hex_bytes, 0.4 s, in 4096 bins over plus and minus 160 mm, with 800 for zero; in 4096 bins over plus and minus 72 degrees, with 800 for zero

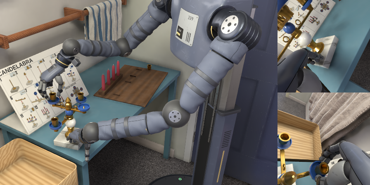R -350 659 1123, 0 100 1, -86 0 -51, 33, tips 15 23 124, 24 71 126, 6 71 125, -10 41 63, -22 40 57. L -218 846 997, -16 98 9, 48 16 -86, 96, tips 15 12 123, 21 -106 124, 4 -107 125, -13 -107 122, -28 -104 102. Base. Camera 882, 1 49 87, 100 -3 0

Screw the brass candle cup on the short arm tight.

7F57FA80980080630AA9180080080080080080080080080080180281B80F7F9813800800800800800800006800800800800800800800800800800800800800800800800800800
